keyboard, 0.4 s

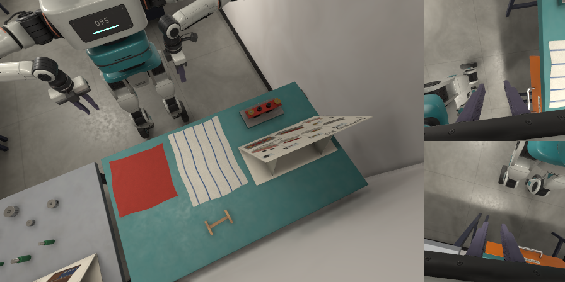R -555 780 452, 0 100 0, 86 0 50, 31. L -163 780 627, 0 100 0, 41 0 -91, 46. Base. Camera 1758, -2 94 35, 100 2 0

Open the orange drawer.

R> d24 f13 s3 k1 q7 B 0 0 0.1
